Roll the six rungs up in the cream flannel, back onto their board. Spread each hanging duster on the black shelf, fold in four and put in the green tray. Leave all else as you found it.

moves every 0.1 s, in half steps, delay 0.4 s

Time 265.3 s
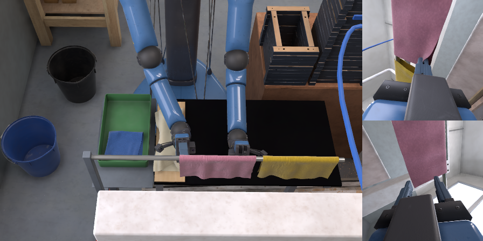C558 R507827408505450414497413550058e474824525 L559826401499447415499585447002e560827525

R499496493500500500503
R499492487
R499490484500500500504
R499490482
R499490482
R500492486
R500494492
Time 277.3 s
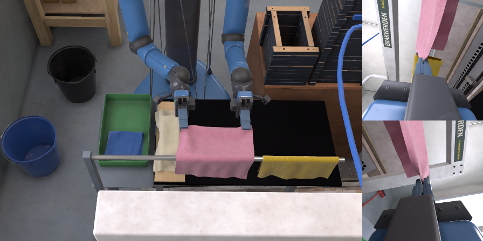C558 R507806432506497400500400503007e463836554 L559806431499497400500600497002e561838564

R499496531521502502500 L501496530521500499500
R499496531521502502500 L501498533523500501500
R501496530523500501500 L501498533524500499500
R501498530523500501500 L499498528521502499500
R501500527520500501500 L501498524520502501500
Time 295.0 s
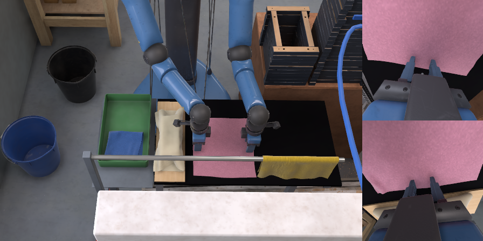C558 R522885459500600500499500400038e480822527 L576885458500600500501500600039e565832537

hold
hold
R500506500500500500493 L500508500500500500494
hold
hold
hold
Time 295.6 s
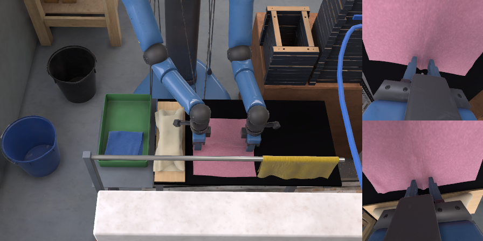C558 R522885459500600500499500400032e480822527 L576885458500600500501500600031e565832537

R500506500500500500493 L500508500501500501492
hold
hold
hold
R500506500500500500494 L499508501500500500494
hold
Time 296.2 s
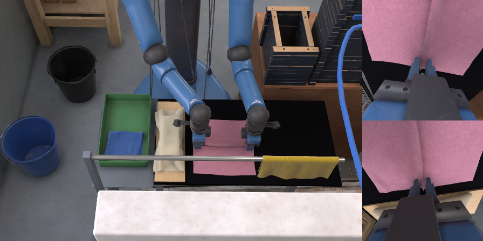C558 R522885459500600500499500400018e480822527 L576885457500600500501500600018e565832536

R500506500500500500495 L499506501501502501495
hold
R500506500500500500503 L501506501500500500503
R500506500500500500495 L501506501500500500495
hold
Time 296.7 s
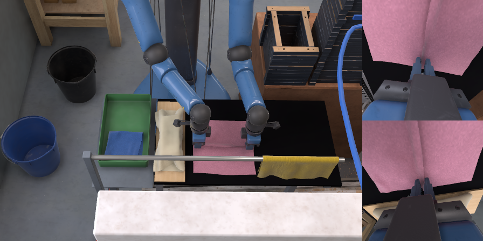C558 R522885459500600499499499400006e480823527 L576885457500600500501500600006e565832537

hold
hold
hold
hold
hold
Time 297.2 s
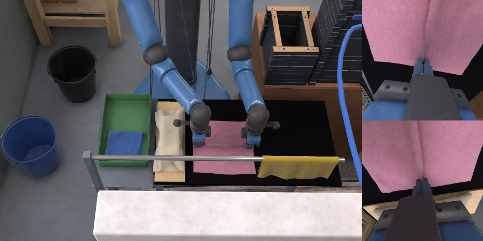C558 R523885459500600499499499400006e480823527 L576885457500600499502501600006e565832537

hold
R499504501
hold
R500504500
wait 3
R500496500 L500498500
R500488500497500500500 L500488500497500500500
R499474499494500500500 L500474500493500501500
R499460499493500501500 L500462500492500500500
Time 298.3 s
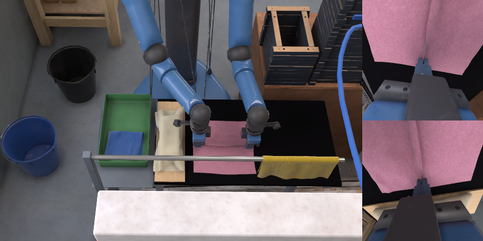C558 R522885459500600499499499400002e480823527 L576885457500600500502500600002e565832537

R500452500490500501500 L501452499490500501500
R500450500489500500500 L500450497490500501500
R500452497489500500500 L500450497489498500500
R499454496487500501500 L502452496486498500500
R500454494487500501500 L502454496487500501500
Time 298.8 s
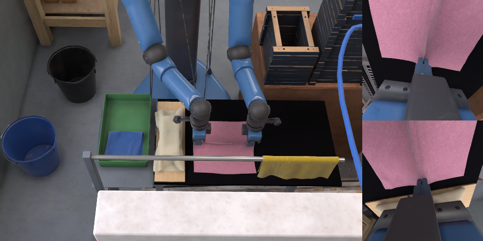C558 R522878459500600495499495400002e480824528 L576878457500600495502505600002e565833538

R500452492486500500500 L500454492487500501500
R500450486483500500500 L499452484483500500500
R499452482482500501500 L501450480480500499500
R499454476482500501500 L501454477480500499500
R499460473480500499500 L499460473482500501500
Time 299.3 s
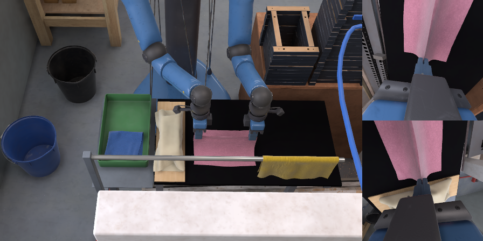C558 R522865458500599483499483401002e479826532 L576865456499599483501517599002e565833541

R499472470479500501500 L499472470480500499500
R501482466479500501500 L501480466477500499500
R501486458476500501500 L500486459476500501500
R499488449476500501500 L499488449476500501500
R499490441475500499500 L499490443476500501500
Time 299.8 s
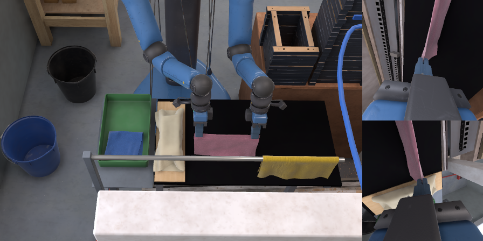C558 R522852451500594466499466406002e479826532 L576853450499594466501534594002e565833540

R499490435475500499500 L499490438475500499500
R499490435476500501500 L499492435475500499500
R499492438476500501500 L499494438476500501500
R499496441477500499500 L500494442479500501500
R499496443480500499500 L499496446482500501500
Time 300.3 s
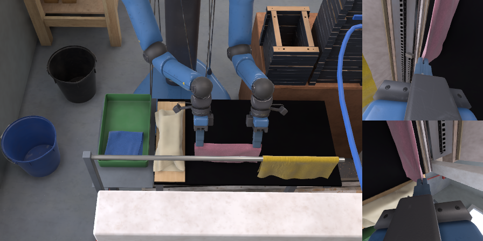C558 R522849438499584446499446416002e479825532 L576849436499584446501554584002e565833540

R500500445483500500500 L499502446483500500500
R499508446484500501500 L500506445483500500500
R498512452486500500500 L500510450484500501500
R498514460489498500500 L498514460489500500500
R501516475492498500500 L499518476492500500500
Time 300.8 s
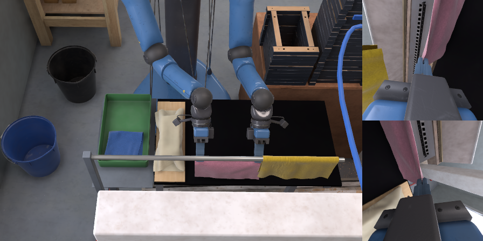C558 R522848421499572430499430428002e480823528 L575848420499572431501569572002e566832536

R500520489 L499522490
R500528500 L500526500
R498530504 L498530504
R500528508 L500528508
R501522513 L500522511
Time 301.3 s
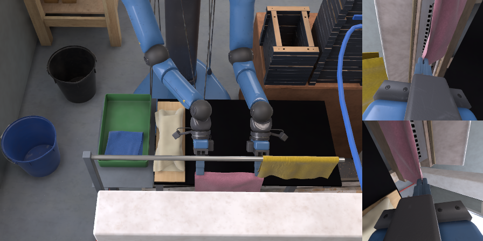C558 R522852410500564424500424436002e481820523 L575852409499564423501577564002e566830532

R501518524503502500500 L502516523503500500500
R500514535506502500500 L500514535506500500500
R500512544508500500500 L500512547508500500500
R500510550508500500500 L501510551510500499500
R500512552510500499500 L501512551510500499500
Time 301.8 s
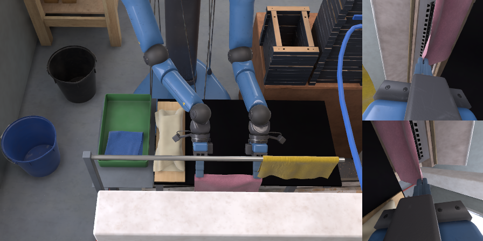C558 R522859412499565424500424435002e481821525 L575859411498565424501576565002e566831534

R500514552510500499500 L500514550510500499500
R500516552511500500500 L501516551511500500500
R499516554511500500500 L501516554511500500500
R501516557511500500500 L500516558511500500500
R501518559511500500500 L500516558511500500500
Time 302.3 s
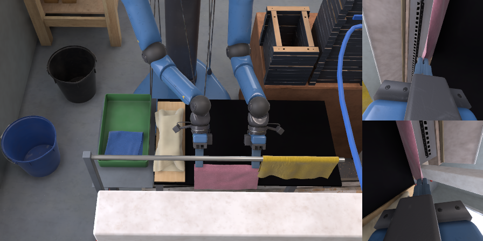C558 R522863425499571429499429429002e478826532 L575863424499571429501571571002e565834543

R500518558511500500500 L500518558511500500500
R500516558511500500500 L500518558511500500500
R500516555511500500500 L501518557513500499500
R500518552513500499500 L501518554513500499500
R501518551513500499500 L501518551511500500500
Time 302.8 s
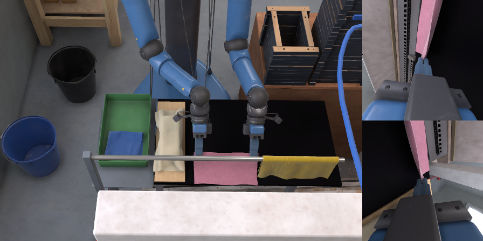C558 R522868441499578437499437422002e475830540 L576868440499578437501563578002e564836553

R501518551511500500500 L501518551511500500500
R500518550511500500500 L500518550511500500500
R499518548511500500500 L500518547510500499500
R500520547511500500500 L500518547510500499500
R502518545511500500500 L502518545511500500500
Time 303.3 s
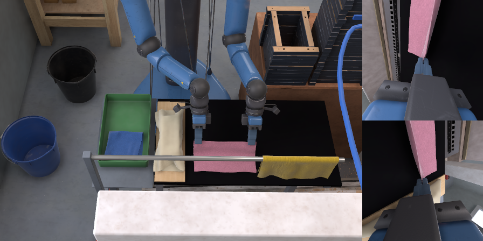C558 R522872456500584446499446416002e472833547 L576873455499584446501554584002e562838563

R500518544510500502500 L502518545511500500500
R499518545508500500500 L500518547510500499500
R500518547510500499500 L500518547508500500500
R502518548510500499500 L500518547508500500500
R500514538508500500500 L500514538508500500500
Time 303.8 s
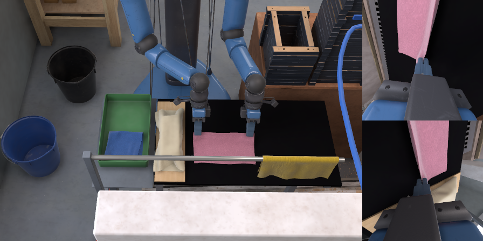C558 R523877469499589455499455411002e469835553 L576878468499589455501545589002e561838571

R499510525 L501510527507500499500
R500506514503500500500 L501506513
hold
hold
hold
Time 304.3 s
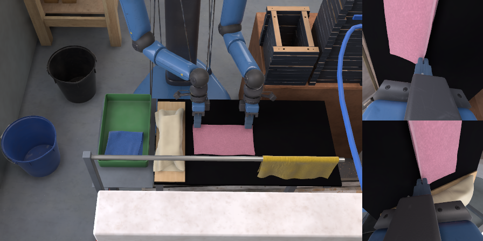C558 R523882480499592461499461408002e466836557 L576882479499592462501538592002e559837579

R500500500500500500510 L500500500500500500510
R500500503 L500500503
R500500503503500500500
R500498503503500500514 L501498504503500500514
R500498506503500500500 L500498506
R500498508503500500506 L500498506503500500506
R500498506503500500500 L500498506503500500500
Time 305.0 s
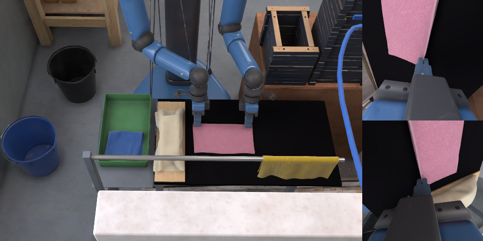C558 R523883482500593462499462407005e465836558 L576883481499593463501537593005e558837580

R500498506503500500507 L501498507503500500507
R501498507503500500500 L500498508503500500500
R500498508503500500503 L500498508503500500503
R500496508504500499500 L501496507504500499500
R500496508504500499500 L501494507506500500500
